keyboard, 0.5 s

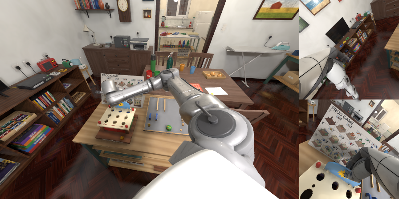R -230 533 567, -2 100 0, 14 0 99, 1, tips 17 41 134, 25 58 136, 7 58 135, -11 40 67. L -511 226 -142, 0 100 0, 84 -1 -55, 104, tips 9 10 133, 25 -112 135, 6 -113 135, -11 -113 131. Base. Head -42 42. Camera 718, 0 67 74, 100 0 0

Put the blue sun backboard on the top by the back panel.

R> f4 x1 thumb -2 -12 4 index 1 5 2 middle 0 4 2 ring 0 -1 0
